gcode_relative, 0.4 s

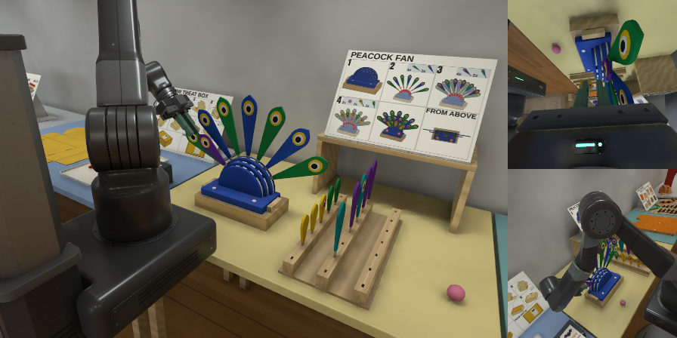R 462 199 237, 1 -71 -70, 100 -2 4, 15. Base. Camera -319 -504 557, 79 47 -40, 53 -85 3

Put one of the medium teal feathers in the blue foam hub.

G91 G1 X-46.4 Y-81.2 Z2.6 A11.3 B-9.5 C-14.8 S14.6
